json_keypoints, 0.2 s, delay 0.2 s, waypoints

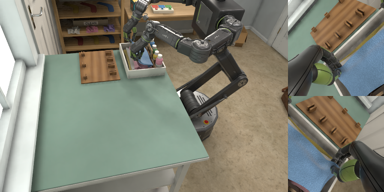R 528 -96 909, -20 0 -98, 96 18 -20, 2, tips 17 43 122, 23 60 125, 5 59 125, -10 43 56, -22 42 50. L 528 112 910, -20 0 -98, -97 17 20, 0, tips 17 -44 122, 23 -59 125, 5 -57 124, -10 -43 56, -22 -42 51. Base. Camera 816 1180 1682, -22 -68 -70, -97 24 7
{"right": {"points": [552.7, -95.1, 1026.3, 518.1, -97.5, 910.9, 538.9, -93.7, 906.6], "thumb": [16.7, 42.5, 122.2], "index": [23.1, 59.6, 125.0], "middle": [5.3, 58.8, 124.5], "ring": [-10.0, 43.2, 55.5], "little": [-21.9, 41.8, 50.5]}, "left": {"points": [552.2, 111.8, 1027.1, 518.4, 113.9, 911.5, 537.7, 110.6, 907.5], "thumb": [16.8, -44.1, 122.2], "index": [23.3, -59.0, 125.2], "middle": [5.1, -57.1, 124.5], "ring": [-10.2, -43.2, 55.9], "little": [-22.0, -41.8, 50.8]}, "base": [0.0, 0.0, 0.000]}

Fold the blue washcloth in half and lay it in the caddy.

{"right": {"points": [561.5, -95.2, 1012.0, 531.7, -97.1, 895.4, 551.1, -93.6, 892.1], "thumb": [18.1, 62.8, 112.7], "index": [21.2, 47.3, 120.8], "middle": [5.1, 46.8, 118.6], "ring": [-10.2, 43.5, 55.4], "little": [-21.5, 41.8, 50.4]}, "left": {"points": [563.4, 111.8, 1013.7, 533.1, 114.2, 897.2, 553.2, 110.8, 893.7], "thumb": [18.7, -63.2, 112.6], "index": [21.1, -44.9, 119.7], "middle": [5.5, -46.4, 119.0], "ring": [-9.8, -42.4, 55.7], "little": [-21.6, -41.8, 50.7]}, "base": [-0.1, -0.8, 0.000]}
